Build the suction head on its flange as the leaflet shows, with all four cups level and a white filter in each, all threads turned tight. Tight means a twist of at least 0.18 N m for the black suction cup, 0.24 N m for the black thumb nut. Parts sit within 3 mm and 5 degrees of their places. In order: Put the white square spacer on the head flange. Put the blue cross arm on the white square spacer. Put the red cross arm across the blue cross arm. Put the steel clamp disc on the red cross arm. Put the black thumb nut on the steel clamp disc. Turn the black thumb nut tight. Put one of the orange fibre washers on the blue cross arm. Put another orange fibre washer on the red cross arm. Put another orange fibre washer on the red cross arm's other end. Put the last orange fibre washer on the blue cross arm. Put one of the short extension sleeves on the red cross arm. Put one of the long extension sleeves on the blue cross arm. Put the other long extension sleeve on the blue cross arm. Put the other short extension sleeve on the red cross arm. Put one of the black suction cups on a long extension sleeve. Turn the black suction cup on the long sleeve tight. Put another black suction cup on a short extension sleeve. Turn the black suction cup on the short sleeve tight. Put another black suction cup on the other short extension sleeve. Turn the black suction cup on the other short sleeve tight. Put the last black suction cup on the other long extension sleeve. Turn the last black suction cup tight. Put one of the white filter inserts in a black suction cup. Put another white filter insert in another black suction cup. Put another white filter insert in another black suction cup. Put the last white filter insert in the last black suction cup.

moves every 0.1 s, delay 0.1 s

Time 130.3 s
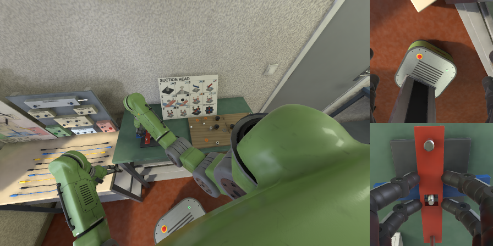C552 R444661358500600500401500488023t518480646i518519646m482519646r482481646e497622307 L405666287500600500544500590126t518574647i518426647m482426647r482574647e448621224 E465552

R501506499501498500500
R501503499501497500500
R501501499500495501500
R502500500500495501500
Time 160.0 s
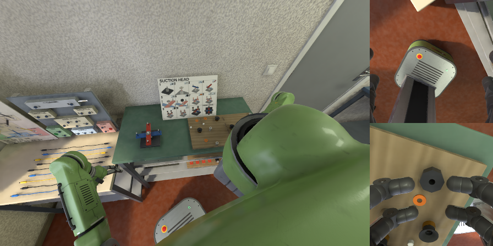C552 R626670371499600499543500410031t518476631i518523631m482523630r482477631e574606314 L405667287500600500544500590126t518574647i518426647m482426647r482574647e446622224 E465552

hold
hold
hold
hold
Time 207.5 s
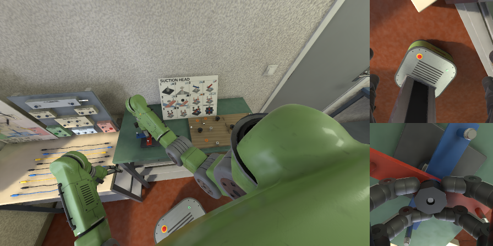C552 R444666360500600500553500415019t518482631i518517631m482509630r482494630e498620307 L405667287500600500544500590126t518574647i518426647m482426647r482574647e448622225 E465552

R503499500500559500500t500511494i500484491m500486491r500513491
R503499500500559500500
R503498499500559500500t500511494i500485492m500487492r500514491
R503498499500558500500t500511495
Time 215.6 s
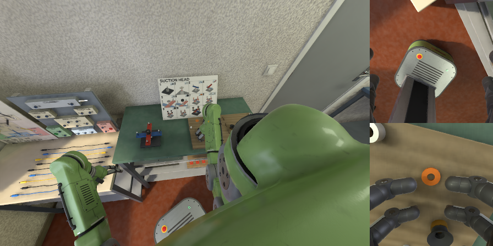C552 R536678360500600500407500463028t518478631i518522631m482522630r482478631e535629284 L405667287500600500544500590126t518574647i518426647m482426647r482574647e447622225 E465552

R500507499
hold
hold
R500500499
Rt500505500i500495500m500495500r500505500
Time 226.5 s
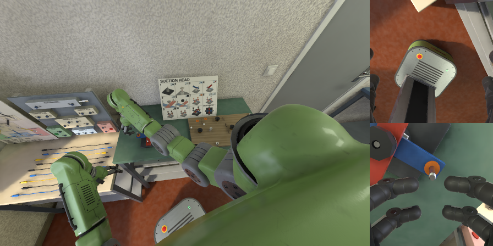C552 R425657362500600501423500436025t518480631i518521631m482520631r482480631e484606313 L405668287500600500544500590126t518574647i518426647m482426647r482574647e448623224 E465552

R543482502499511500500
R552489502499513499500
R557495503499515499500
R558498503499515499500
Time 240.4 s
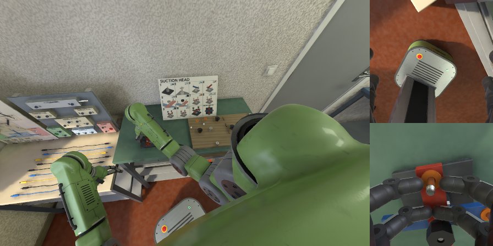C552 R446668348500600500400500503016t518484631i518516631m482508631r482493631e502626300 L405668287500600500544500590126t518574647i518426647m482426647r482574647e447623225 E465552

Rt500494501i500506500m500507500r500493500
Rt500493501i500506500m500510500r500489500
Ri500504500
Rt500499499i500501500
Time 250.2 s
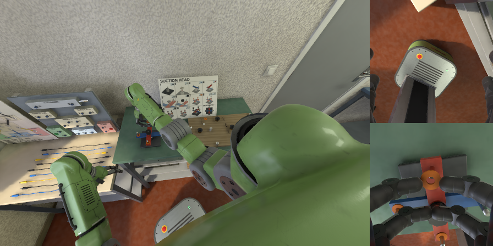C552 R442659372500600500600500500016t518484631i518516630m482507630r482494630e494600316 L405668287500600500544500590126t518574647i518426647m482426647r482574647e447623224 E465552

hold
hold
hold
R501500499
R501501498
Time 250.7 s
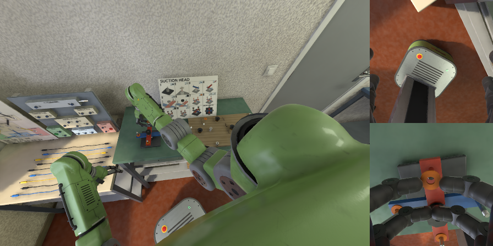C552 R442659373500600500600500500016t518484631i518516630m482507630r482494630e494600316 L405668287500600500544500590126t518574647i518426647m482426647r482574647e447623224 E465552

R501505498
R501508499
R501511499
R501511500
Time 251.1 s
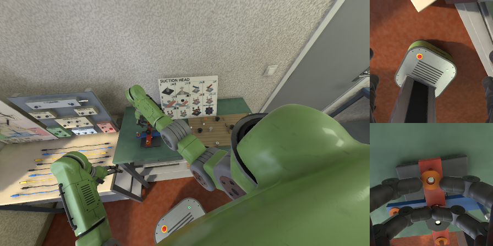C552 R442662372500600500600500500016t518484631i518516630m482507630r482494630e494601315 L405668287500600500544500590126t518574647i518426647m482426647r482574647e447623224 E465552

R501512499
R501511499
R501509499
R501504499501500501500
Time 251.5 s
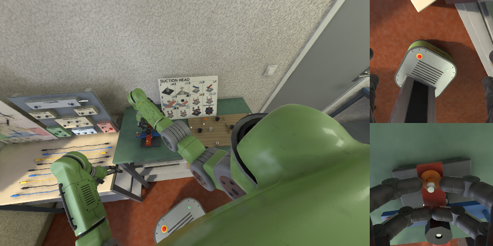C552 R442667372500600500600500500016t518484631i518516630m482507630r482494630e494603315 L405668287500600500544500590126t518574647i518426647m482426647r482574647e447623224 E465552

hold
R501500499
hold
hold
Rt500502499i500497499m500498499
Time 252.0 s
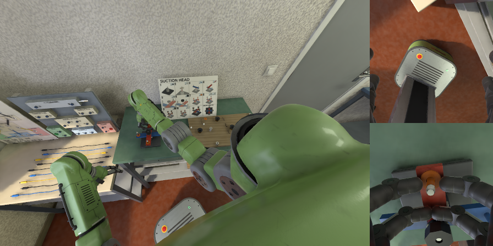C552 R442668372500600500600500500016t518484631i518516631m482507630r482494630e494604315 L405668287500600500544500590126t518574647i518426647m482426647r482574647e447623224 E465552

Rt500501500i500499500m500499500r500501500
Rt500499500i500501500m500501500r500499500
Rt500498500
Rt500497500i500503500m500502500r500498500
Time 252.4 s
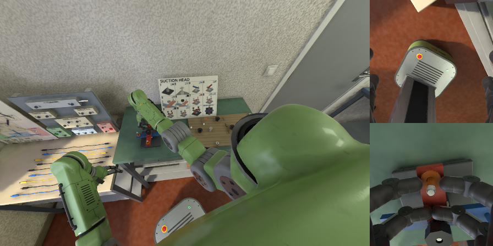C552 R442668372500600500600500500016t518484631i518516631m482507630r482493630e494604315 L405668287500600500544500590126t518574647i518426647m482426647r482574647e447623224 E465552

Rt500494500i500507500m500511500r500488500
Rt500497500i500505500m500511500
Rt500500499i500501500
Rt500502500i500498500
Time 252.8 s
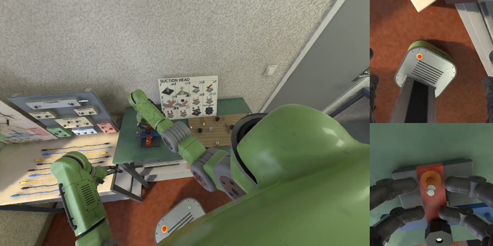C552 R442668372500600500600500500027t518479631i518522631m482517630r482483630e494604315 L405668287500600500544500590126t518574647i518426647m482426647r482574647e447623224 E465552

hold
Rm500501500
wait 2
R501489499e499490502 Le499501501
R501478499e499485502 Le499502501
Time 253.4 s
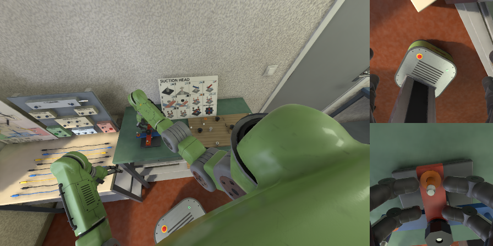C552 R442668372500600500600500500023t518481631i518519631m482519630r482481630e494605315 L405668287500600500544500590126t518574647i518426647m482426647r482574647e447623224 E465552

R502471500500502500500
R505473500500505500500
R512478502500516500500
R521486504499529500500t500498500i500502500m500502500r500498500
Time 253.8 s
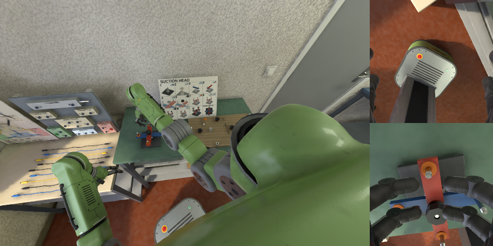C552 R443657373499600501600501494023t518481631i518519631m482519630r482481630e495600315 L405669287500600500544500590126t518574647i518426647m482426647r482574647e447625224 E465552

R530493507499540500500
R535497509499546499500
R536501509499549499500
R535502509500549500500
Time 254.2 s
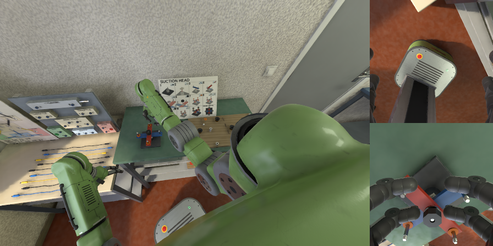C552 R455655376500600500580500440026t518479631i518521631m482521630r482479630e501603315 L405669287500600500544500590126t518574647i518426647m482426647r482574647e447625224 E465552

R535503509500549500500
R535503508500549499500
R536504508500550499500
R536505509500550500500
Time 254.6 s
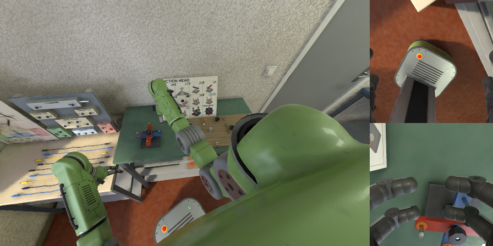C552 R470656380500600500521501402027t518479631i518521631m482521630r482479630e508608315 L405669287500600500544500590126t518574647i518426647m482426647r482574647e447625224 E465552

R536505509499549500500
R535505509499549500500
R535505509500549499500
R535504509500549499500
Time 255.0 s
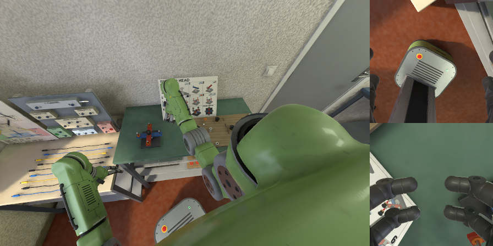C552 R484659384499600500451500413027t518479631i518521631m482521630r482479630e514614315 L405669287500600500544500590126t518574647i518426647m482426647r482574647e447625224 E465552

R535504508500549500500
R535504508500550500500
R535505508500550500500
R535504509500549500500
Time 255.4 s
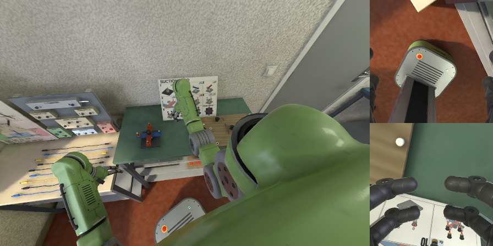C552 R499661388500600500406500466027t518479631i518521631m482521630r482479630e520618317 L405669287500600500544500590126t518574647i518426647m482426647r482574647e447625224 E465552

R535504509500549500500
R535504509500549499500
R535504509500550499500
R535504508500550500500
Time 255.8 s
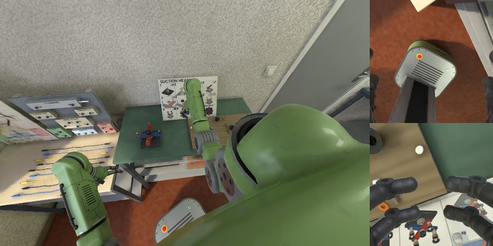C552 R513663392500600500406500535027t518479631i518521631m482521630r482479630e526621319 L405669287500600500544500590126t518574647i518426647m482426647r482574647e447625224 E465552

R535504508500550500500
R535505508500549500500
R535505508500549500500
R535506508501549500500
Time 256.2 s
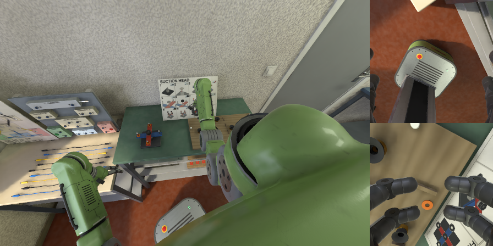C552 R528665396500600499453500588027t518479631i518521631m482521630r482479630e532624322 L405669287500600500544500590126t518574647i518426647m482426647r482574647e447625224 E465552

R534507508501549499500
R533508508500547499500
R526509506500538500500
R518509503501526500500
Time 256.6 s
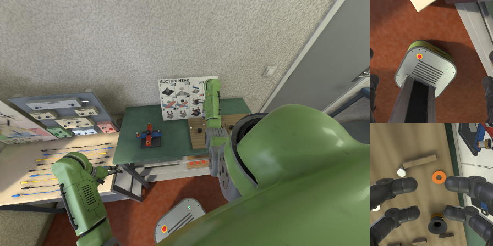C552 R542669400500600499519501598027t518479631i518521631m482521630r482479630e537625325 L405669287500600500544500590126t518574647i518426647m482426647r482574647e447625224 E465552

R509506501501513499500
R503501500501505499500
hold
hold
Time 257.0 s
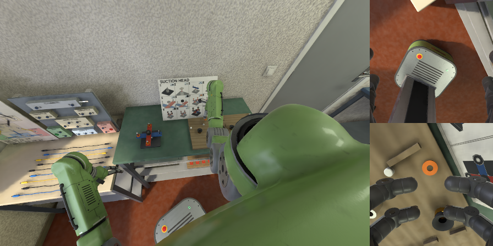C552 R545671401500600500536500593027t518479631i518521631m482521630r482479630e539625326 L405669287500600500544500590126t518574647i518426647m482426647r482574647e447625224 E465552

hold
hold
R499498498
hold
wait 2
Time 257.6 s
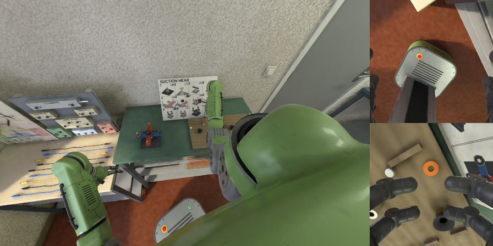C552 R545671401500600500536500593027t518479631i518521631m482521630r482479630e539625326 L405669287500600500544500590126t518574647i518426647m482426647r482574647e447625224 E465552

R500505498500504500500
R500512497500507500500
R500516497500506500500
R500515498
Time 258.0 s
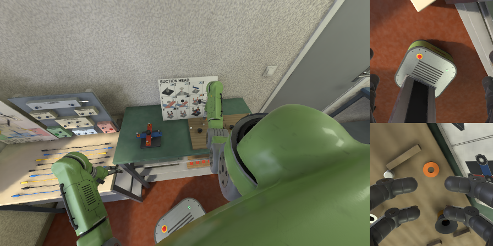C552 R545674401500600500540500592027t518479631i518521631m482521630r482479630e539626325 L405669287500600500544500590126t518574647i518426647m482426647r482574647e447625224 E465552

R499515498
R499514498
R500511498
R500506499
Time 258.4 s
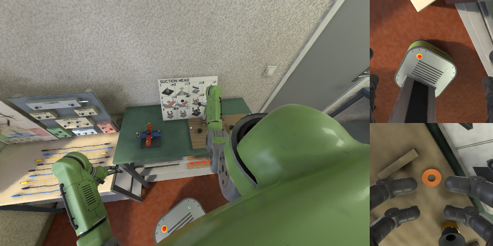C552 R545681401500600500542500591027t518479631i518521631m482521630r482479630e539628324 L405669287500600500544500590126t518574647i518426647m482426647r482574647e447625224 E465552

R500503499
hold
hold
Rt500504500i500497500m500498500r500503500
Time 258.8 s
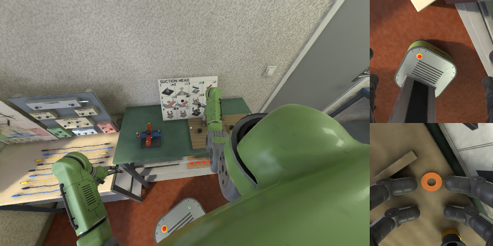C552 R545682401500600500542500591026t518479631i518521631m482521630r482479630e539628324 L405669287500600500544500590126t518574647i518426647m482426647r482574647e447625225 E465552

Rt500506500i500495500m500495500r500505500
hold
Rt500503500i500495500m500495500r500505500
Rt500502500i500495500m500495500r500505500
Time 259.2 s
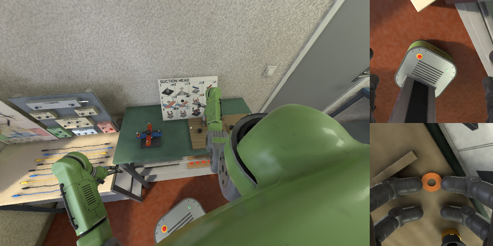C552 R545683401500600500542500591017t518484631i518517631m482517630r482483630e539628324 L405669287500600500544500590126t518574647i518426647m482426647r482574647e447625224 E465552

Rt500497500i500501500m500495500r500505500
Ri500500499m500495500r500505500
Rm500495500r500505500
Rm500495500r500505500
